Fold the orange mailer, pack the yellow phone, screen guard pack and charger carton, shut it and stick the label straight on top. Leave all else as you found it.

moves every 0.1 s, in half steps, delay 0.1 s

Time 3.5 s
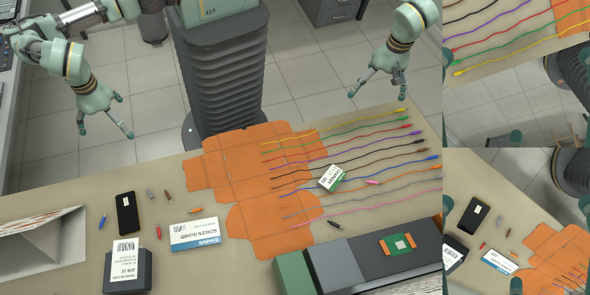C561 R410669372500600500592500538142t500418647i571541647m429541647e358630416 L606678403500600500408500462142t500582647i571459647m429459647e619623472

hold
hold
hold
hold
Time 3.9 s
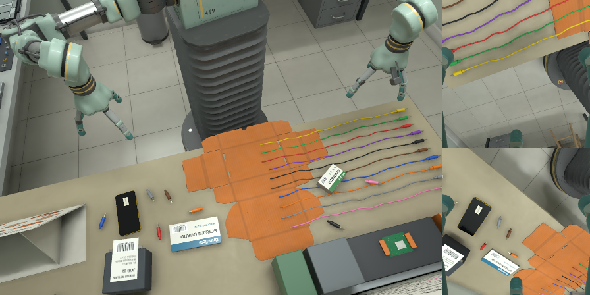C561 R409669372500600500593500538142t500418647i571541647m429541647e358630417 L605678403500600500407500462142t500582647i571459647m429459647e619623472

hold
Lt500492503i496502502m504502502
Lt500463510i487506506m512507506
Lt500431507i466516510m532519510
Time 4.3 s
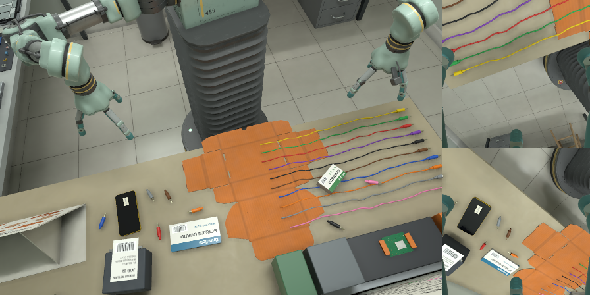C561 R409669372500600500593500538142t500418647i571541647m429541647e358630417 L605678403500600500407500462136t500572651i568461648m432461648e619623472

Lt500408489i448526507m550530507
Lt500420476i458521504m540524504
Lt500452478i474513500
Lt500481488m509505500
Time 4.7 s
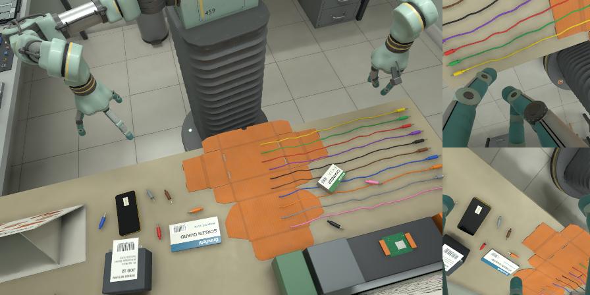C561 R409669372500600500593500538142t500418647i571541647m429541647e358630417 L605678403500600500407500462036t500480641i523482657m474486657e619623472

Lt500495496i492504498m508505498
Lt500502501i492506491m510505490
Lt500521512i494507474m509504473
Lt500524512i499505459m503501459
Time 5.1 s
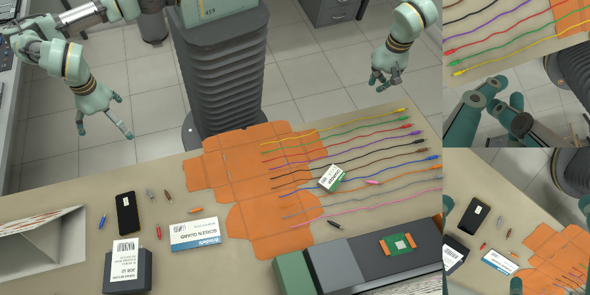C561 R409669372500600500593500538142t500418647i571541647m429541647e358630417 L605678403500600500407500462022t500472634i511489651m488493651e619623472

Lt500523510i507499462m494496463
Lt500519508
Li501497490m499497490
Lt500506502i502498497m498498497
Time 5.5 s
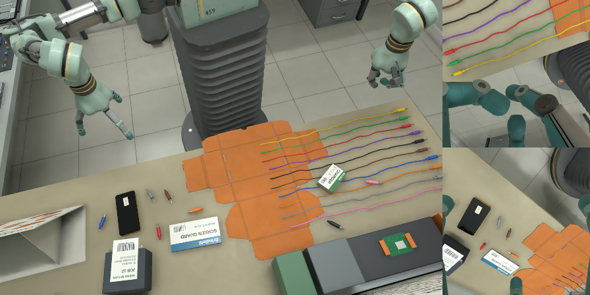C561 R409669372500600500593500538142t500418647i571541647m429541647e358630417 L605678403500600500407500462009t500497646i515491610m485491610e619623472

Lt500503501i501499498m498499498
Rt500508503i497498502m503498502
Rt500537510i482491507m517490507 Li501500499
Rt500569507i462482510m536479510
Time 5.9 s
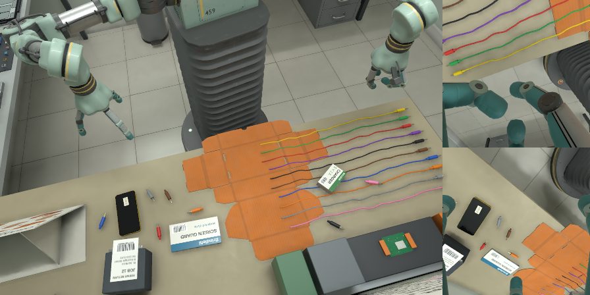C561 R409669372500600500593500538142t500422648i570540647m430540647e358630417 L605678403500600500407500462009t500500647i516490608m483490609e619623472

Rt500592489i451476507m547472507
Rt500580476i456479503m542475503
Rt500547478i472486499
Ri493497500m506496500
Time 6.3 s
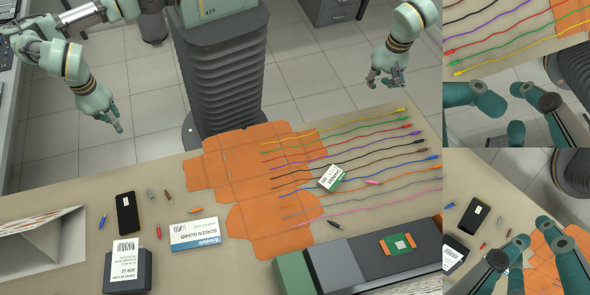C561 R409669372500600500593500538033t500525637i519516657m479511657e358630417 L605678403500600500407500462010t500500647i517491608m483490608e619623472

Rt500505496i500500499m503498498
Rt500494504i492494491m505497491
Rt500485509i494493474m507497474
Rt500477511i500495457m501500458
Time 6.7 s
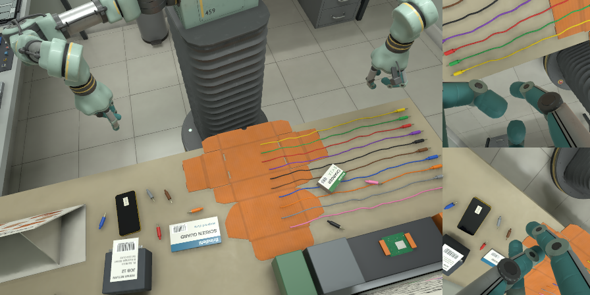C561 R409669372500600500593500538022t500526636i511511652m486507652e358630417 L605678403500600500407500462010t500500647i517491608m483490608e619623472

Rt500481508i508501462m495503462
Rt500482508i505503477
Rt500490505i501502488m499503491
Rt500493503i502502496m498502496
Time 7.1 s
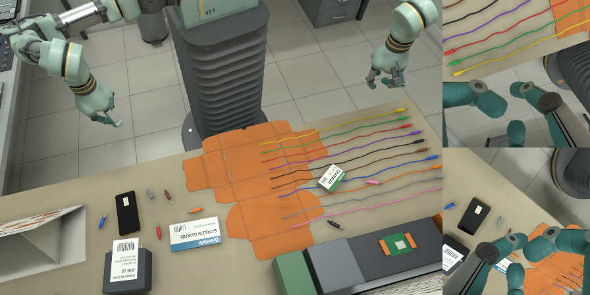C561 R409669372500600500593500538011t500505645i515508612m485508610e358630417 L605678403500600500407500462010t500500647i517491608m483490608e619623472

Rt500495501m499501498
Ri501501499
R503498503500498500500
R505500503499494498500
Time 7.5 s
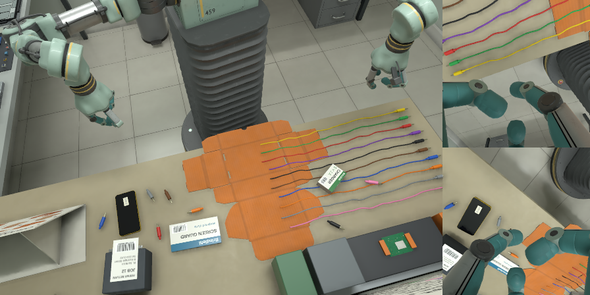C561 R409669372500600500593500538009t500500646i516510609m484509608e358630417 L605678403500600500407500462010t500500647i517491608m483490608e619623472

R509504504501490496500
R515506502502484493500
R519508503502480491500
R526510503502474487500
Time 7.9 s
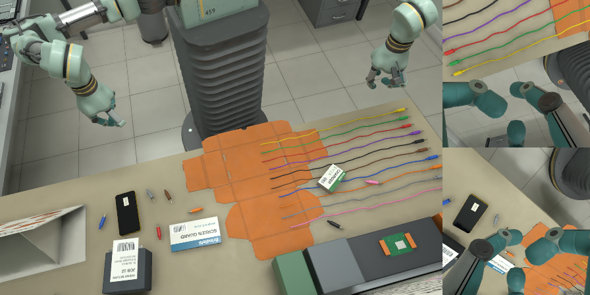C561 R410670372502600501590498543010t500500646i516510609m484509608e358630416 L605678403500600500407500462010t500500647i517491608m483490608e619623472

R532514503502470485500
R538516504501466481500
R545516504500462479500
R552518506501458475500
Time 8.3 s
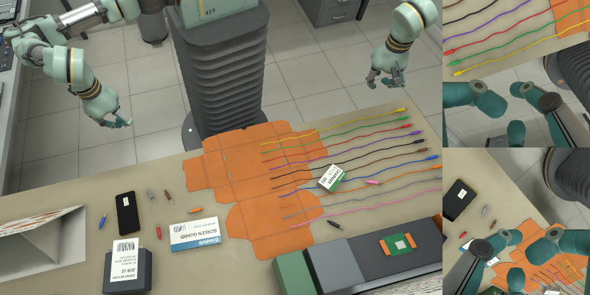C561 R416673372511599503581490558010t500500646i516510609m483509608e359631416 L605678403500600500407500462010t500500647i517491608m483490608e619623472

R560518508500456471500
R567518510500454465500
R574514510497454459500
R580512513498454455500
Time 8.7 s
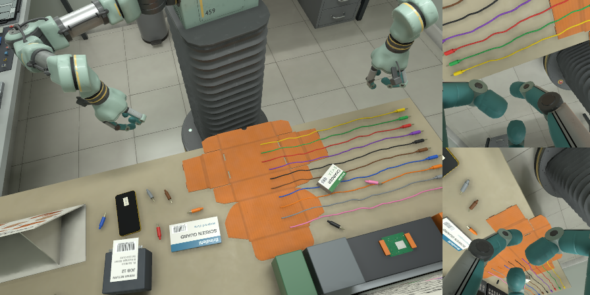C561 R424675373523597507565480573010t500500646i516510609m483509608e359632415 L605678403500600500407500462010t500500647i517491608m483490608e619623472

R587508513495456452500
R593502513493458446500
R599494511491462440500
R604486508490466436500
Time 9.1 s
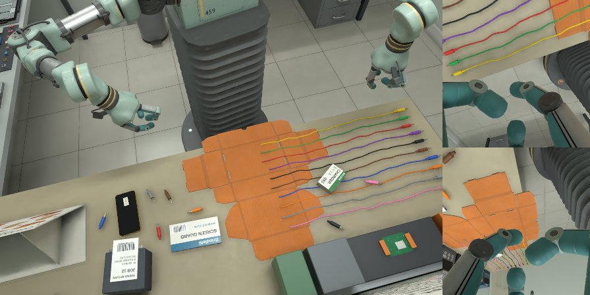C561 R438677374544589512540469586010t500500646i516510609m483509608e360634414 L605678403500600500407500462010t500500647i517491608m483490608e619623472

R611476504489470430500
R622466499488476427500
R633454491486482423500e528528467
R641440483490490420500e538534458
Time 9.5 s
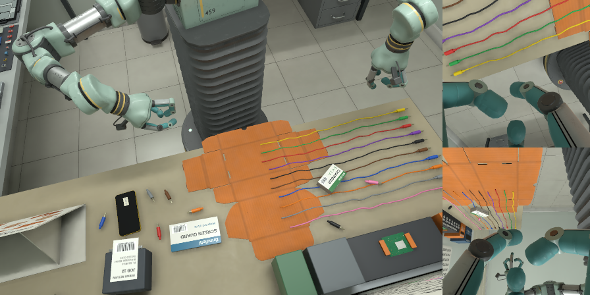C561 R456673374570570517513465593010t500500646i516510609m483509608e361637412 L605678403500600500407500462010t500500647i517491608m483490608e619623472

R648430473492498419500e550540448
R649422462496506420500e562546441
R647420452501514423500e570552439
R641422441506522427500e576554439
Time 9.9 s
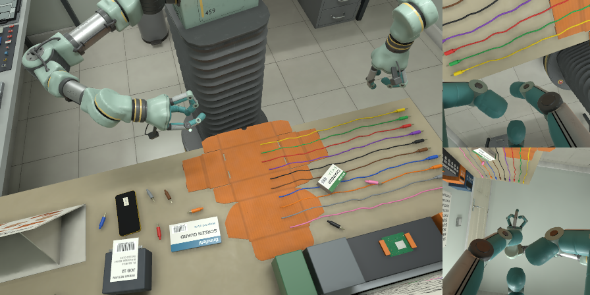C561 R478663370591537516497467594010t500500646i516510609m483509608e367643405 L605678403500600500407500462010t500500647i517491608m483490608e619623472

R632430431510530433500e583558441
R625444421516536439500e590560443
R617462415521542448500e594562449
R609486409526546459500e595564454
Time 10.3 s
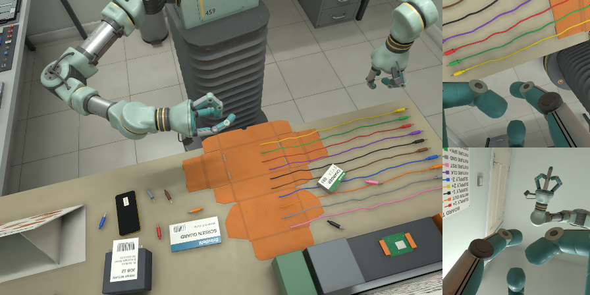C561 R498651358600503503498464593010t500500646i516510609m483509608e378650396 L605678403500600500407500462010t500500647i517491608m483490608e619623472

R603512408530550473500e599568461
R600540411535550484500e601568467
R598566420540548495500
R596592435543544506500
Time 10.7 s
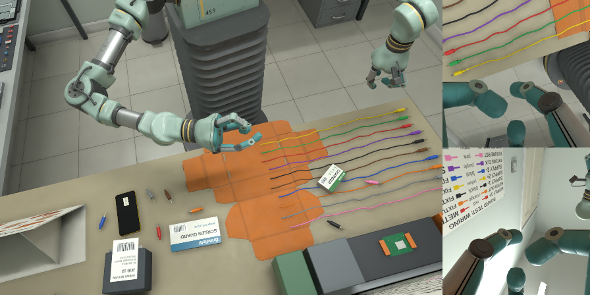C561 R513653343597489479513449585010t500500646i516510609m483509608e392659390 L605678403500600500407500462010t500500647i517491608m483490608e619623472

R595616452547540518500e606564485
R590632472547534526500e603560489
R580640488549528534500e598556495
R564640498549522542500e591546497
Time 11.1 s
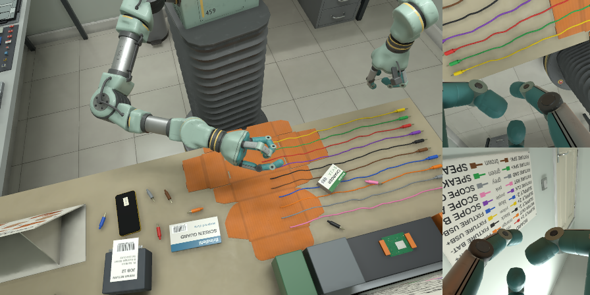C561 R527670334591503458533433567010t500500646i516510609m483509608e406669387 L605678403500600500407500462010t500500647i517491608m483490608e619623472

R539630499549518547500e578530497
R514614498547516549500e563516495
R490594494547514549500e548502493
R471576494545512548500e538492489
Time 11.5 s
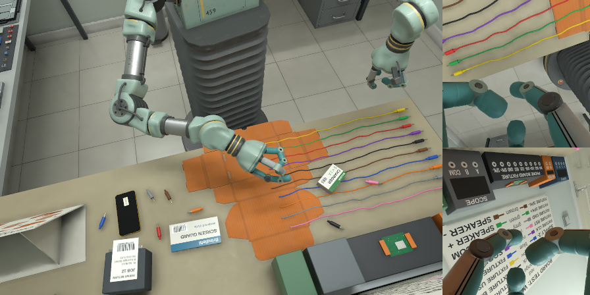C561 R533692333581538455557429542010t500500646i516510609m483509608e420675387 L606678403500600500407500462010t500500647i517491608m483490608e619623472

R460558497542508546500e530484487
R454548507539504543500e526484489
R452536516539500541500e524484489
R452526520536496538500e522484490
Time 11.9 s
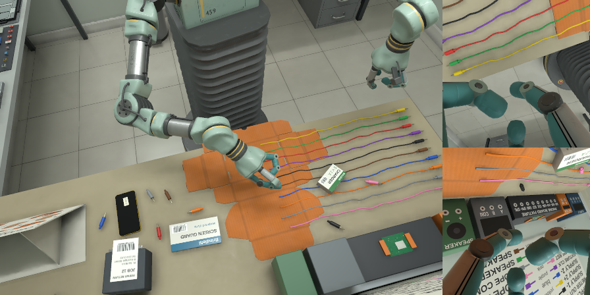C561 R527701333569561461572436527010t500500646i516510609m483509608e422674385 L605678403500600500407500462010t500500647i517491608m483490608e619623472

R451518524535492534500e520482488
R451510524532488531500e516482489
R451502524529488529500e514482490
R450492521526486526500e514482490
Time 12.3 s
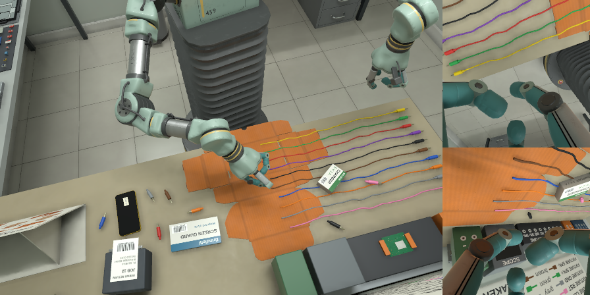C561 R520705337558578476581445519010t500500646i516510609m483509608e424671384 L605678403500600500407500462010t500500647i517491608m483490608e619623472

R449488519521488523500e512482490
R450484514518488520500e509486493
R451482512516488518500e507484494
R453478509515488515500e506484492
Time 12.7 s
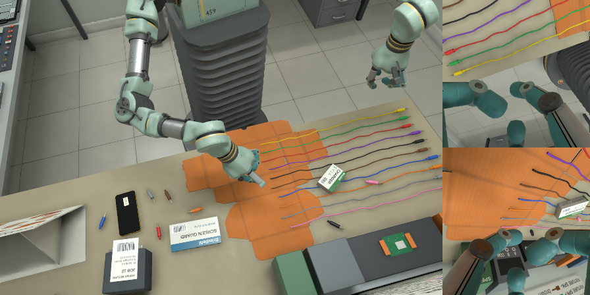C561 R513704340550586489586453519010t500500646i516510609m483509608e425669383 L605678403500600500407500462010t500500647i517491608m483490608e619623472

R457478508512490513500e506484492
R460480505512490511500e505486495
R466482504509492510500e507488494
R470482504507492509500e507490496
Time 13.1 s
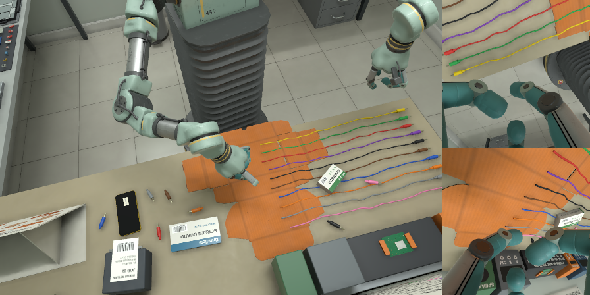C561 R506701341544590498588457520010t500500646i516510609m483509608e424667382 L605678403500600500407500462010t500500647i517491608m483490608e619623472

R476484503506494507500
R480486504
R486490502503496503500
R490494503
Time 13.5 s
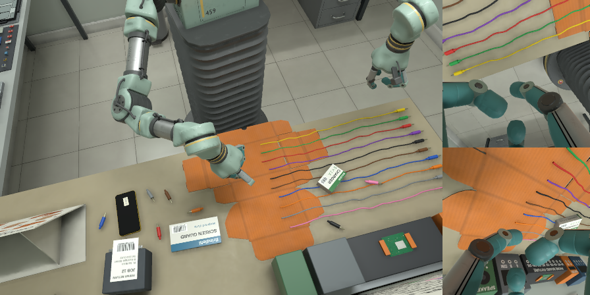C561 R503699341541591502589460522010t500500646i516510609m483509608e424665381 L605678403500600500407500462010t500500647i517491608m483490608e619623472

hold
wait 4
R497494503
R495494504
hold
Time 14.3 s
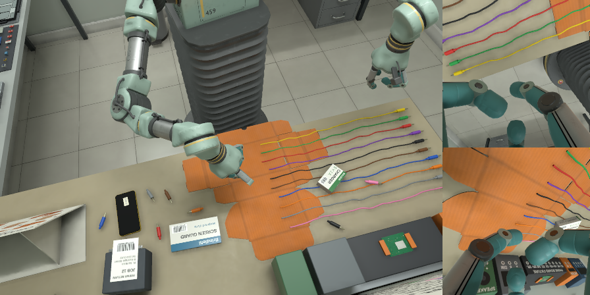C561 R502699341540591503589460522010t500500646i516510609m483509608e424664381 L605678403500600500407500462010t500500647i517491608m483490608e619623472

R497496503
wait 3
L494498502
L489498499499500502500
L481500497499498504500
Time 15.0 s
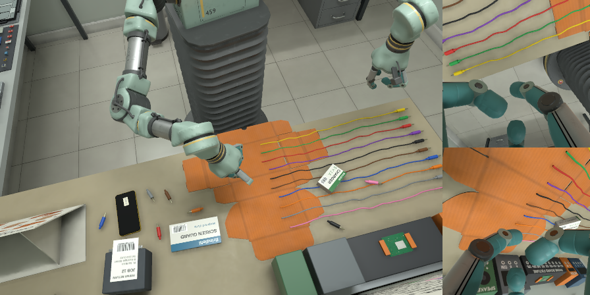C561 R502699341540591503589460523010t500500646i516510609m483509608e424664381 L605678403500600500408500462010t500500647i517491608m483490608e619623472

L472502496498498507500e495498489
L460504493497496511500e494498487
L452504491496494514500e494496487
L441502490497492518500e494500485
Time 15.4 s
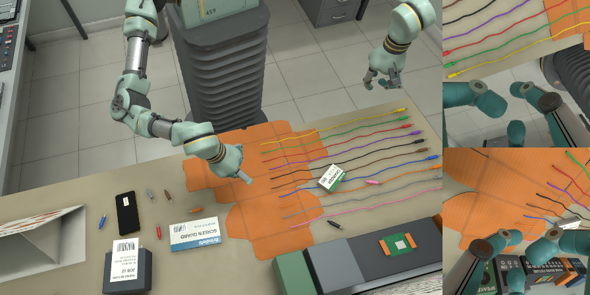C561 R502699341540591503589460523010t500500646i516510609m483509608e424664381 L602679402497600499408497461010t500500647i517491608m483490608e619623472

L430504489497490519500e493502483
L420504489496488524500e493502481
L410504490497486528500e490496480
L400502491499484532500e491494482
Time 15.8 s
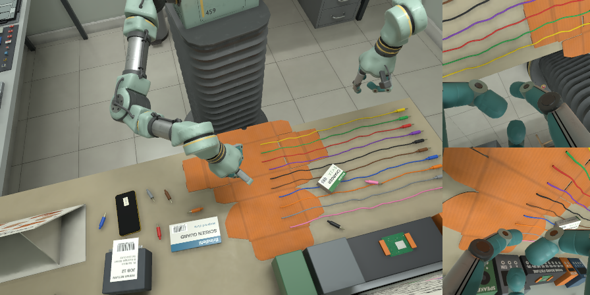C561 R502699341540591503589460523010t500500646i516510609m483509608e424664381 L591679400486599497411486456010t500500647i517491608m483490608e618623470

L390500492502480535500e490498480
L382496494503476539500e490496478
L372492497508472543500e490498478
L367488500511468547500e490500478
